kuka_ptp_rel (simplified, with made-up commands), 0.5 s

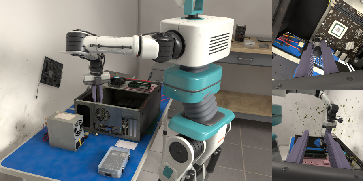R joints 73 57 -95 64 -2 96 -111, 448 -224 353, -23 97 1, 97 23 0, 42. L joints 96 48 -117 104 -92 67 27, 442 243 151, 0 0 -100, -48 -88 0, 17. Torso joints 389. Base. Camera -555 1032 739, 63 -68 -38, -73 -68 1

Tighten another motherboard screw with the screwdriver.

R: PTP_REL {A1 0.36, A2 0.27, A3 0.07, A4 0.45, A5 0.03, A6 -0.15, A7 0.41}
L: PTP_REL {A1 0.78, A2 -0.14, A3 -0.42, A4 0.02, A5 0.71, A6 0.18, A7 -57.70}
L: GRIP(0.2)
SET_torso({t1 -3.3})
